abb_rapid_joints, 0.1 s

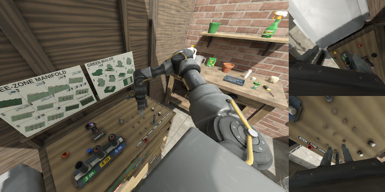R joints 102 46 -121 105 -67 3 92, 498 -354 140, 0 0 -100, 83 -56 -1, 31. L joints 141 46 -132 121 -71 27 -150, 441 351 346, 0 0 -100, 80 -60 0, 110. Torso joints 817. Base. Camera 115 -57 693, 58 -51 -64, -66 -75 0
T_ROB_R: MoveAbsJ [102.2,45.7,-120.8,104.7,-66.7,3.1,91.5], vmax, fine, tool0;
T_ROB_R: g_MoveTo 31.0;
T_ROB_L: MoveAbsJ [140.5,46.0,-131.8,120.6,-71.3,27.1,-150.4], vmax, fine, tool0;
T_ROB_L: g_MoveTo 110.0;
Set_torso [816.9];
Set_base [0.0,0.0,0.0];

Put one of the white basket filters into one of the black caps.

T_ROB_R: MoveAbsJ [103.0,49.6,-124.5,98.5,-64.6,4.8,81.7], vmax, fine, tool0;
T_ROB_L: MoveAbsJ [140.8,45.9,-131.8,120.5,-71.5,27.4,-150.5], vmax, fine, tool0;
Set_torso [814.6];
